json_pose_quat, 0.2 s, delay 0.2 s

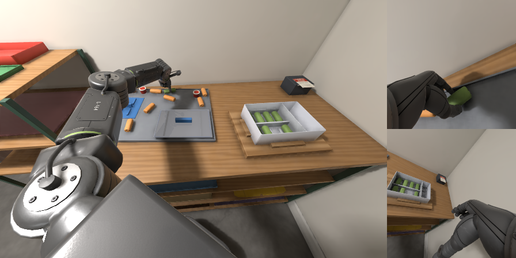R 399 -316 389, 0 0 -100, 100 0 0, 81, tips 13 -10 103, 18 89 104, 3 90 105, -11 90 102, -24 88 86. L 643 558 31, 11 -9 -99, -60 -80 0, 14, tips 13 -21 105, 13 -58 106, 6 -37 62, -8 -34 56, -18 -33 50. Base. Head 33 48. Camera 119 43 472, 56 36 -75, 54 -84 0
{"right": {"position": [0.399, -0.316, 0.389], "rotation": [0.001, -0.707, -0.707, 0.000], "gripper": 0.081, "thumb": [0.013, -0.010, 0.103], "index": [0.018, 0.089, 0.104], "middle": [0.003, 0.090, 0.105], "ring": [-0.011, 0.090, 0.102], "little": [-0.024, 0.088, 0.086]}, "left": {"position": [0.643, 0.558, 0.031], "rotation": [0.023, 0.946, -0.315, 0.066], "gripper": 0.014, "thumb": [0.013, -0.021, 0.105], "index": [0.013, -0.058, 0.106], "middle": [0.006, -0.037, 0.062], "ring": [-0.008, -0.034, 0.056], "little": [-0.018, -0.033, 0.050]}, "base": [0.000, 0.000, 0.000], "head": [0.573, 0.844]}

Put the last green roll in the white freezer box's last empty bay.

{"left": {"position": [0.644, 0.558, 0.045], "rotation": [0.024, 0.944, -0.323, 0.066], "gripper": 0.000, "thumb": [0.014, -0.032, 0.102], "index": [0.014, -0.046, 0.102], "middle": [0.006, -0.037, 0.059], "ring": [-0.008, -0.034, 0.053], "little": [-0.017, -0.033, 0.048]}}
